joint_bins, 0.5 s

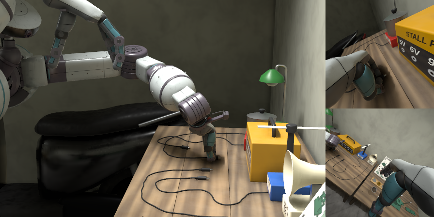R joints 47 93 40 117 -82 101 -151, 495 -486 427, 0 0 -100, 100 0 0, 119, tips 21 -14 152, 30 130 154, 6 130 155. L joints 131 21 -107 87 68 -102 150, 852 89 1, 18 -2 -98, -14 -99 0, 0, tips 24 -42 132, 27 -69 135, 9 -54 80. Torso joints 286. Base. Camera 659 -1546 558, 1 98 -22, 100 -1 0

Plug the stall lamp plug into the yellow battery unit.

128 127 128 128 127 128 128 255 128 128 128 128 128 128 128 128 128 132 118 142 118 147 118 139 0 128 127 128 128 128 128 128 127 127 129 128 128 128
